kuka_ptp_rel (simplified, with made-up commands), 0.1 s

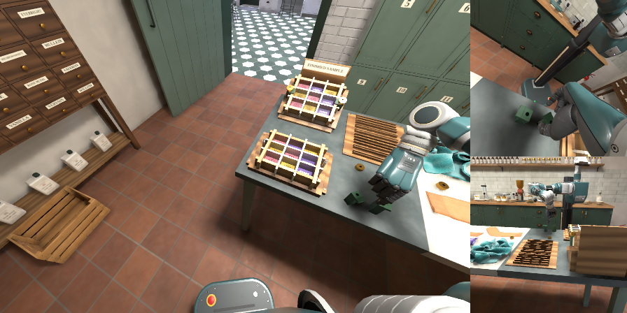R joints 90 89 -99 91 116 -109 -134, 313 -458 95, -2 2 -100, -75 66 2, 25, tips 15 19 125, 15 74 126, 6 43 75, -10 40 66, -21 39 59. Torso joints 640. Base. Camera 127 -14 556, 63 -6 -78, -10 -99 0

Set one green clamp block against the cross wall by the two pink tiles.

PTP_REL {A1 -0.38, A2 0.06, A3 -0.14, A4 -0.36, A5 -0.84, A6 0.05, A7 -1.47}
GRIP(24.9)
